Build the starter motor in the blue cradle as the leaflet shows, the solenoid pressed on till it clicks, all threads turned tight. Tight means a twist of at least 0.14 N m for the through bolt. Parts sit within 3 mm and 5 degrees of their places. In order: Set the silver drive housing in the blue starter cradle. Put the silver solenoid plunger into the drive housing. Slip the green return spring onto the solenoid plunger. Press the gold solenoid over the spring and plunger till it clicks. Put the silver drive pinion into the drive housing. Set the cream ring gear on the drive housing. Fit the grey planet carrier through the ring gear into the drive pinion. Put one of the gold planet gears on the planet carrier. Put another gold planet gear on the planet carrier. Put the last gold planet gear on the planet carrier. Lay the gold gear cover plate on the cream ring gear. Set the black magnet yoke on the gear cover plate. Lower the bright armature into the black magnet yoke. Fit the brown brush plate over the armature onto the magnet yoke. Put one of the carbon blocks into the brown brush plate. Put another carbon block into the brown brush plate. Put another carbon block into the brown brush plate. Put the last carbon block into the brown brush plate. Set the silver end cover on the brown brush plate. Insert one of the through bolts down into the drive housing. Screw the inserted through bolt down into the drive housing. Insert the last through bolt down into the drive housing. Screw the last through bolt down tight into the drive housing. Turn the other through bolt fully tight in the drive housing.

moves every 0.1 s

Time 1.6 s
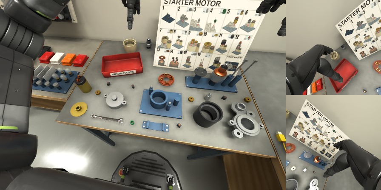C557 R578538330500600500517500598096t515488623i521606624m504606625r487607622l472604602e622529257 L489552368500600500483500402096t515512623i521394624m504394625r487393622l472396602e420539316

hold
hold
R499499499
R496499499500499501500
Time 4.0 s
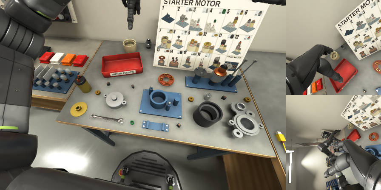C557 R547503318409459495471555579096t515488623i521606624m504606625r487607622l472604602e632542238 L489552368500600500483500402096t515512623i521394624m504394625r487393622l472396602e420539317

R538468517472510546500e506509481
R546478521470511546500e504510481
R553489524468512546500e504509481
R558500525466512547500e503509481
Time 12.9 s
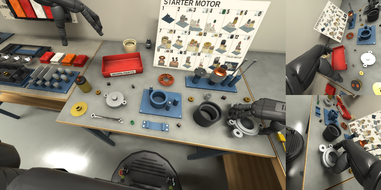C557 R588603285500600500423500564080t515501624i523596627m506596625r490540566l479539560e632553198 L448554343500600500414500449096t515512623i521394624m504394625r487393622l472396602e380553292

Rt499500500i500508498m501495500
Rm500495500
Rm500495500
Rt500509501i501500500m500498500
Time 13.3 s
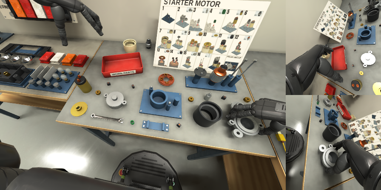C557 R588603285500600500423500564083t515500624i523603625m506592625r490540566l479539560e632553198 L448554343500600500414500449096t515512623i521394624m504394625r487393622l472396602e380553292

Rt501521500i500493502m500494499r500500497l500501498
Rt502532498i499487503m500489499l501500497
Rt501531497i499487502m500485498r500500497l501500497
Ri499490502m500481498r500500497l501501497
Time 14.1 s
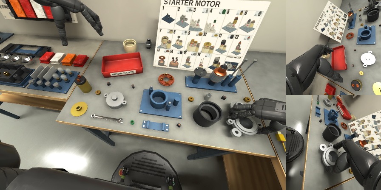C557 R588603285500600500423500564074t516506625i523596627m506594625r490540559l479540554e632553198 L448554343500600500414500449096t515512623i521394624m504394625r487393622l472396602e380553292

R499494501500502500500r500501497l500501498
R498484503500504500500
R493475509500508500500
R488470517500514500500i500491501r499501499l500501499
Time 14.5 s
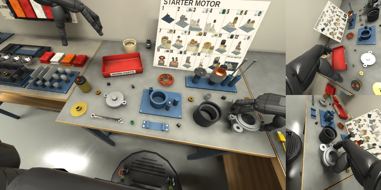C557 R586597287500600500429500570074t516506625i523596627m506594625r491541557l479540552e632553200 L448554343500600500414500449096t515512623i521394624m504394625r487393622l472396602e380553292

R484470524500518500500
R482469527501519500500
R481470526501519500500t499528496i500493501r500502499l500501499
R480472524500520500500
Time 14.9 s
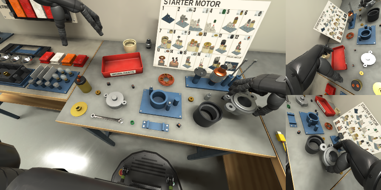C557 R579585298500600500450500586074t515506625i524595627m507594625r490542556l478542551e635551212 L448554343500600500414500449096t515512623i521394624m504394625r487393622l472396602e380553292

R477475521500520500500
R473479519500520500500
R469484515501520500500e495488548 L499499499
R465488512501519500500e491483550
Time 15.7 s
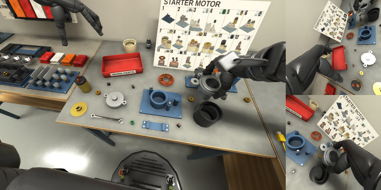C557 R550577308501600500503500600074t515506624i524595627m507594625r490543556l478542551e626540256 L448554343500600500414500449096t515512623i521394624m504394625r487393622l472396602e380553292

R455499504500519500500t501528497i499493501e456478561
R455498504501519501500e449477555 Le499498499
R455498503501520501500e444474549
R456498503500520500500e442466538
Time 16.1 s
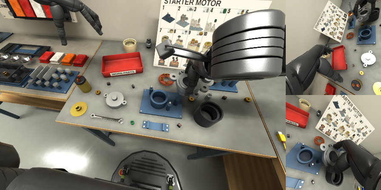C557 R532576310500600500531500595074t515506624i523595627m507594625r490543556l478542551e606530278 L448554342500600500414500449096t515512623i521394624m504394625r487393622l472396602e380552291

R457499503500519500500e438462528
R459500503500519500500e437461519
R465508502500519500500e444474515
R472518502501518501500e451489514
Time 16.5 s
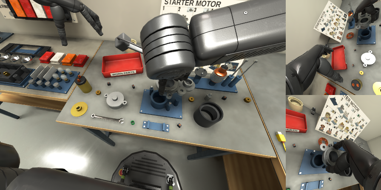C557 R516579312501600500555500583074t515506624i523595627m507594625r490543556l478542551e582516288 L448554343500600500414500449096t515512623i521394624m504394625r487393622l472396602e381552291

R482524502500514501500e463496510
R491521501500510500500e475497506
R498514499500506500500e487501504
R500506498e494502502
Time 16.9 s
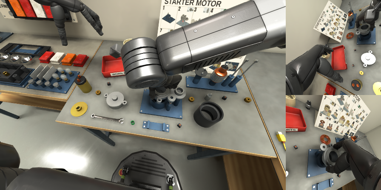C557 R512588312500600500566500575074t515506624i523595627m507594625r490543556l478542551e571516291 L448554343500600500414500449096t515512623i521394624m504394625r487393622l472396602e381552291

hold
hold
hold
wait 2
R502497498
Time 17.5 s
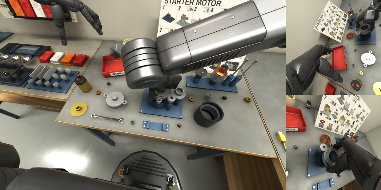C557 R512588312500600500566500576074t515506624i523595627m507594625r490543556l478542551e570516291 L448554342500600500414500449096t515512623i521394624m504394625r487393622l472396602e381552291

hold
hold
hold
R501500499499500498500
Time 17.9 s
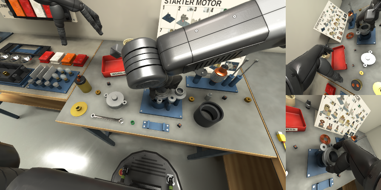C557 R512587312500600500566500576074t515506624i523595627m507594625r490543556l478542551e571516291 L448554342500600500414500449096t515512623i521394624m504394625r487393622l472396602e381552291

R501502500497501496500
R501504500497501496500
R500505500498500497500
R501507499
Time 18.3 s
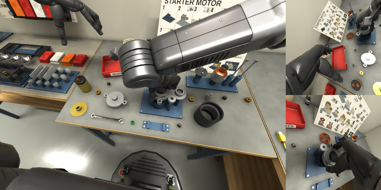C557 R513590312505600496566500575074t515506624i523595627m507594625r490543556l478542551e568517292 L448554342500600500414500449096t515512623i521394624m504394625r487393622l472396602e381552291

R501510499
R501514498
R501517498
R500513499t502528497m499480498
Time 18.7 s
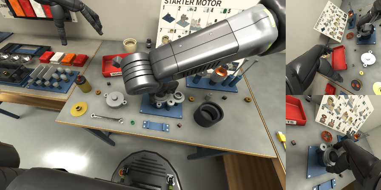C557 R513597312505600496566500575074t515506624i523595627m507594625r490543556l478542551e567520294 L448554342500600500414500449096t515512623i521394624m504394625r487393622l472396602e381552291

R501508499
R501503499
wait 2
R501499499t500521498i500495501m500485499
Rt500507500i500498500m500495500
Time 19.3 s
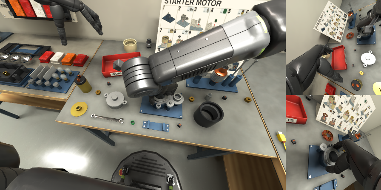C557 R513598312505600496566500575075t516505624i523595627m506594625r490543556l478542551e567522294 L448554342500600500414500449096t515512623i521394624m504394625r487393622l472396602e381552291

Rt500499500i500501500m500501500
Rt500499500i500501500m500501500
Rt500499500i500502500m500502500
Rt500499500i500502500m500502500
Rt500494500i500503499m500506500r500499501l500499501
Rt500486499i500505499m500508500r500499502l500500503
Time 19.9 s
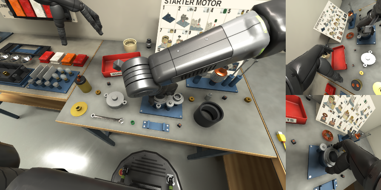C557 R513598312505600496566500575081t516502624i523598627m506598625r490543556l478542551e567522295 L448554342500600500414500449096t515512623i521394624m504394625r487393622l472396602e381552291

Rt499488500i500507498m500506500r500498506l500499504
Ri500508498m500502500r500499504l501498506
R500498499t499500500i500504499r500499507
R500491499l500499502
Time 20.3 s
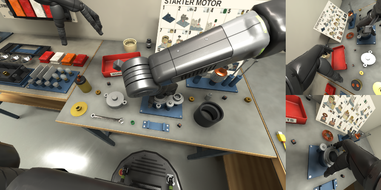C557 R513598312505600496566500575096t515490623i523605625m506603625r490541562l478540557e567522295 L448554342500600500414500449096t515512623i521394624m504394625r487393622l472396602e381552291

R501484499r500499504l500500502
R501480499
R501482498
R501488499i500498501
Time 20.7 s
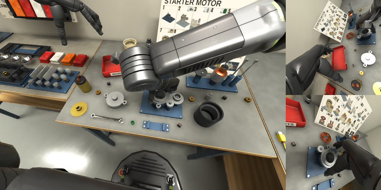C557 R513592312505600496566500575096t515491624i524606624m506603625r490540566l478540559e568519293 L448554342500600500414500449096t515512623i521394624m504394625r487393622l472396602e381552292

R501495499i500497501l501499501
hold
hold
R506494499500496501500t500504501i500499500m500498500
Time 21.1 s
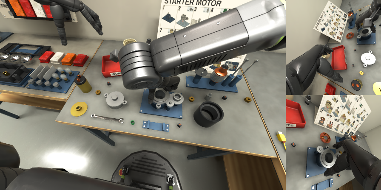C557 R513591312505600496566500575096t515491624i523601626m506603625r490540566l479539560e568518293 L448554343500600500414500449096t515512623i521394624m504394625r487393622l472396602e381552291

R514489500500492501500t500510501i500495500m500492500e520491491
R528491501501487501500t500513500i500492499m500488500
R538497502501483501500t500510500m500488500
R544502502500481502500t500509499m500488500
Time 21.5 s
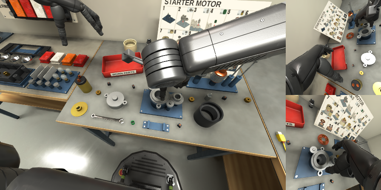C557 R523588313505600497552500585073t515504625i523591627m506592625r490540566l479539560e583516288 L448554343500600500414500449096t515512623i521394624m504394625r487393622l472396602e381552292

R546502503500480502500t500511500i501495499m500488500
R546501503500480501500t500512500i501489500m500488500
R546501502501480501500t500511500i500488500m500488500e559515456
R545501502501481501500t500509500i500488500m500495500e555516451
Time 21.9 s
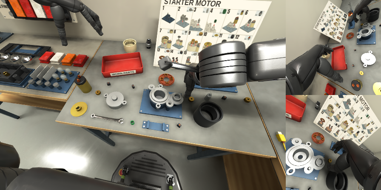C557 R541589315503600498526501597049t515516625i524582625m506578626r490540566l479539560e608522273 L448554343500600500414500449096t515512623i521394624m504394625r487393622l472396602e380552291

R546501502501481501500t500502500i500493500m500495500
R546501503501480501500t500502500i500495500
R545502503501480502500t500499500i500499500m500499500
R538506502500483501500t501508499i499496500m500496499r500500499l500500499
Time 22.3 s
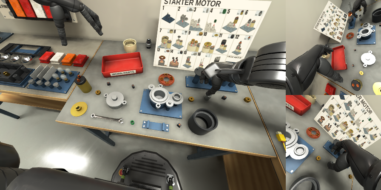C557 R559590317501600500498500600040t515519625i524575625m506573626r490540566l479539560e627532251 L448554343500600500414500449096t515512623i521394624m504394625r487393622l472396602e380552292

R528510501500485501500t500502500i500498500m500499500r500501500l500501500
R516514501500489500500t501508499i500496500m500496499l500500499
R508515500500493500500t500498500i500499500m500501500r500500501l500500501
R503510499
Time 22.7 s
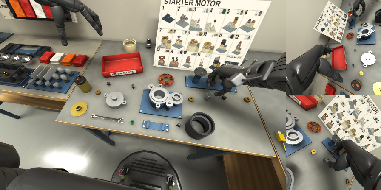C557 R567596317500600500482500598031t516525624i524571625m506570625r490540566l479539559e631539242 L448554343500600500414500449096t515512623i521394624m504394625r487393622l472396602e380552292

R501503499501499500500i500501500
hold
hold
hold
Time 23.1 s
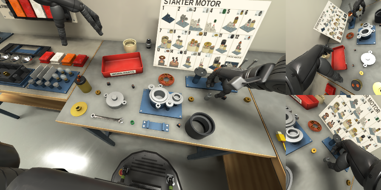C557 R567597317500600500481500598036t515522624i524572625m506572625r490540566l479539560e631540241 L448554343500600500414500449096t515512623i521394624m504394625r487393622l472396602e380552292

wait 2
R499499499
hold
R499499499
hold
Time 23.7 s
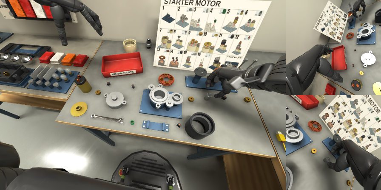C557 R567597317500600500481500598036t515522624i524572625m506572625r490540566l479539560e631540241 L448554343500600500414500449096t515512623i521394624m504394625r487393622l472396602e380552292

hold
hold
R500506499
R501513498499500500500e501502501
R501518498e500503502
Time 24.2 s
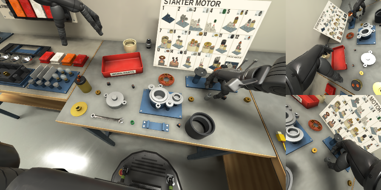C557 R567600317500600500481500598036t515522624i524572625m506572625r490540566l479539560e631540242 L448554343500600500414500449096t515512623i521394624m504394625r487393622l472396602e380552292

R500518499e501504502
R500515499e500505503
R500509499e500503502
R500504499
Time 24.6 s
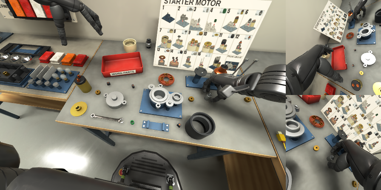C557 R567605317500600499481501598036t515522624i524572625m506572625r490540566l479539560e631542243 L448554343500600500414500449096t515512623i521394624m504394625r487393622l472396602e380552292

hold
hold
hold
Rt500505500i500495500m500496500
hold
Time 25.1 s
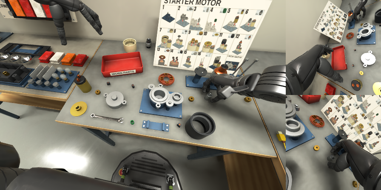C557 R567606317500600499481501598034t515522624i524572625m506571625r490540566l479539560e631542243 L448553343500600500414500449096t515512623i521394624m504394625r487393622l472396602e380552292

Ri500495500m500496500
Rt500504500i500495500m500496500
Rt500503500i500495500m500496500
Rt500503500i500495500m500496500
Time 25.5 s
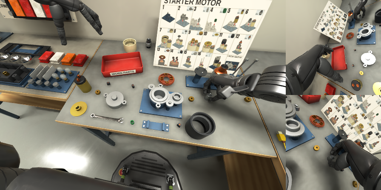C557 R567606317500600499481501598024t515527624i524566626m506567625r490540566l479539560e631542243 L448553343500600500414500449096t515512623i521394624m504394625r487393622l472396602e380552292

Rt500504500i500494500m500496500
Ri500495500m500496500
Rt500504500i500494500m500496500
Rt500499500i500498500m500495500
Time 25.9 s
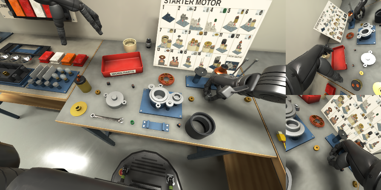C557 R567606317500600499481501598015t515531624i524560626m506562625r490540566l479539560e631542243 L448553343500600500414500449096t515512623i521394624m504394625r487393622l472396602e380552292

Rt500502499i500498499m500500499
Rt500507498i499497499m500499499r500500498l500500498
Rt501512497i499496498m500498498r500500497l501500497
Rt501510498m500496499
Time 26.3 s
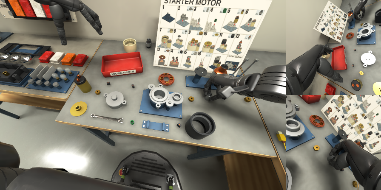C557 R567606317500600499481501598014t515531624i524558626m506561625r490540565l478539559e631542243 L448553343500600500414500449096t515512623i521394624m504394625r487393622l472396602e380552292

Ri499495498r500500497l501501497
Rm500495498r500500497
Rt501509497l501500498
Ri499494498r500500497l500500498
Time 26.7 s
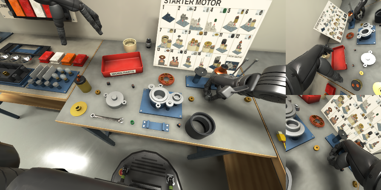C557 R567606317500600499481501598013t515532624i524558625m506561625r490540561l479540555e631542243 L448553343500600500414500449096t515512623i521394624m504394625r487393622l472396602e380552292

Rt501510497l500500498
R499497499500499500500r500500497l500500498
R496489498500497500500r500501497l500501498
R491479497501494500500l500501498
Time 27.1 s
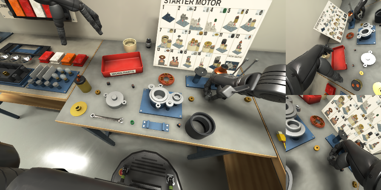C557 R566605317500600499480501598012t515532624i524558625m506561625r491540558l479540553e631541243 L448553343500600500414500449096t515512623i521394624m504394625r487393622l472396602e380552292

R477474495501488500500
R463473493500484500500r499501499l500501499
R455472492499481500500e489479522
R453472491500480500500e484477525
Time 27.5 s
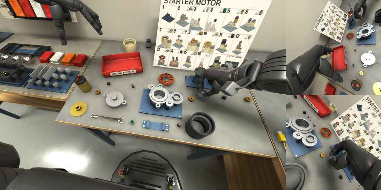C557 R553594315500600499460501592012t515532624i524558625m506561625r490541557l478541551e628535248 L448554343500600500414500449096t515512623i521394624m504394625r487393622l472396602e380552292

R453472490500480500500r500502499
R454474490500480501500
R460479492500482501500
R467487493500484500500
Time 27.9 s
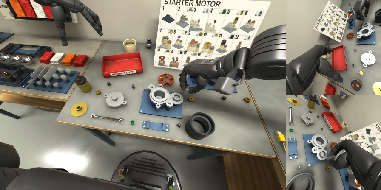C557 R535585311501600500436501577012t515532624i524558625m506561625r490543556l478541551e621528259 L448554343500600500414500449096t515512623i521394624m504394625r487393622l472396602e380552292

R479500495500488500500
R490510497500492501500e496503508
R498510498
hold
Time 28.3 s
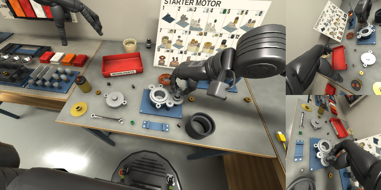C557 R529587310500600500427501568012t515532624i524558625m506561625r490543556l478541551e619528263 L448554343500600500414500449096t515512623i521394624m504394625r487393622l472396602e380552291

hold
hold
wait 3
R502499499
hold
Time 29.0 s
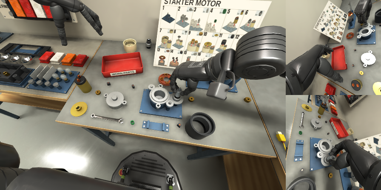C557 R529587310500600500427500568012t515532624i524558625m506561625r490543556l478541551e619528263 L448554343500600500414500449096t515512623i521394624m504394625r487393622l472396602e380552291

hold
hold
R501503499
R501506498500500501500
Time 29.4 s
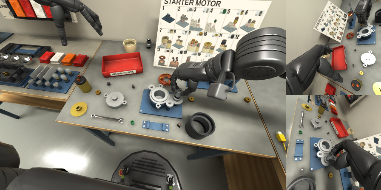C557 R530588310500600499427500568012t515532624i524558625m506561625r490543556l478541551e619528263 L448554343500600500414500449096t515512623i521394624m504394625r487393622l472396602e380552292

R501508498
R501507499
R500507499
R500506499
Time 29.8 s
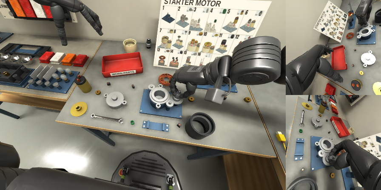C557 R530591310499600499427500568012t515532624i524558625m506561625r490543556l478541551e620530263 L448554343500600500414500449096t515512623i521394624m504394625r487393622l472396602e380552292

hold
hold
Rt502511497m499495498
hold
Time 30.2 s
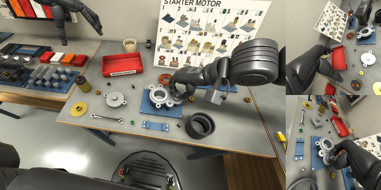C557 R530592310499600499427500568012t516532624i524558625m506561625r490543556l478541551e619531263 L448554343500600500414500449096t515512623i521394624m504394625r487393622l472396602e380552292

hold
Rt501505499i499497499m500497499
Rt499500500i500499500m501500500
Rt500499500i500501500m501501500
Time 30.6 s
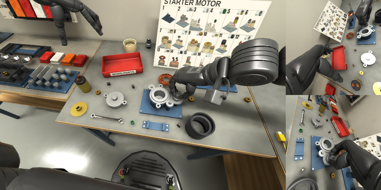C557 R530592310499600499427500568014t516531624i524559625m506561625r490543556l478541551e620531263 L448554343500600500414500449096t515512623i521394624m504394625r487393622l472396602e380552292

Rt500498500i500502500m500502500
Rt500498500i500503500m500503500
Rt500497500i500503500m500503500
Rt500495500i500508500m500506500r500499504l500499501
